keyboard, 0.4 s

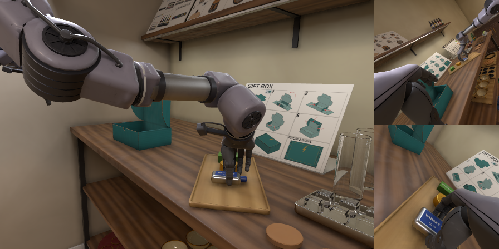R 113 239 587, 1 100 7, 15 -7 99, 40, tips 15 18 124, 23 74 125, 5 74 125, -13 74 122, -33 70 109. L -474 58 900, 44 90 -4, -90 44 8, 96, tips 15 12 123, 26 -106 124, 5 -107 126, -16 -106 122, -40 -103 103. Base. Camera 266, 0 18 98, 100 -1 0

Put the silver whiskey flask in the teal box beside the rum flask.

R> r53 x14 thumb -1 -8 3 index 0 4 1 middle 0 3 1 ring 0 1 0
